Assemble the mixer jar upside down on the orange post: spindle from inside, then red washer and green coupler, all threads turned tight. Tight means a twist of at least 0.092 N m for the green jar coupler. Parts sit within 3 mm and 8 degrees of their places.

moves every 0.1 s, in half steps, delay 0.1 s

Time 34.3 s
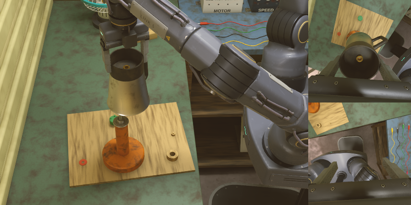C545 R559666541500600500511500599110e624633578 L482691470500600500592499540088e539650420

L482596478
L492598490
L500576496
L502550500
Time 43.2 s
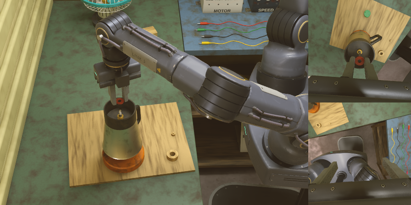C545 R559666541500600500511500599110e624633578 L479715467500600500592501540022e536657413

L504536500
L504540500502500498500
L502534500
L502528500500500500500
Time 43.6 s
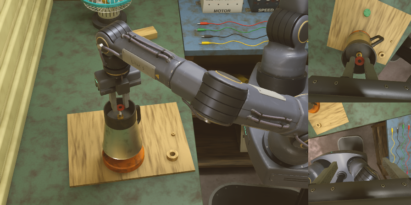C545 R559666541500600500511500599110e624633578 L479722467501600501592499540022e535659412

L502524500
L502524500
L502524500
L502516498
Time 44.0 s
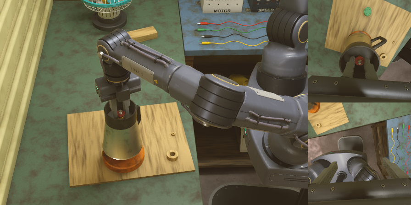C545 R559666541500600500511500599110e624633578 L479728467500600500592499540022e533661412

hold
hold
L502500500500500500512
hold
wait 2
